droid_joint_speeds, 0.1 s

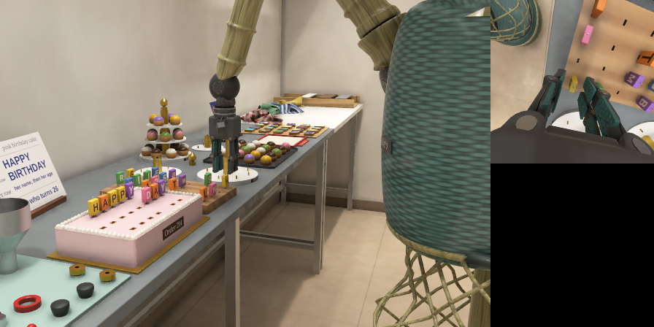R joints 149 14 -22 128 0 -18 90, 522 -446 97, 0 0 -100, 90 -44 0, 34. Torso joints 654. Base. Camera 542 973 447, -5 -97 -23, -100 6 0

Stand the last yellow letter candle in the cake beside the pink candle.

[-0.08, 0.02, 0.02, -0.02, 0.01, 0.06, 0.00, 0.69, -0.002, 0.000, 0.000, 0.00]
